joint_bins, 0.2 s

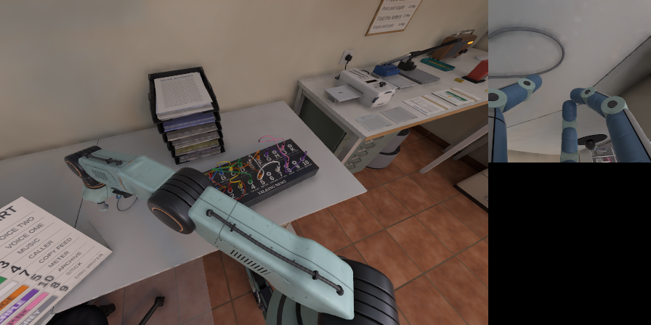R joints -45 62 35 8 56 -84, 483 596 805, 6 40 -92, -58 76 29, 28, tips 0 -46 149, 8 5 147, -9 5 147. Torso joints 150. Base. Camera 54 184 1394, 58 -21 -79, -34 -94 0

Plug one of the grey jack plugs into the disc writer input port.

128 128 128 128 128 128 69 128 121 126 128 128 128 128 128 128 128 128 128 128
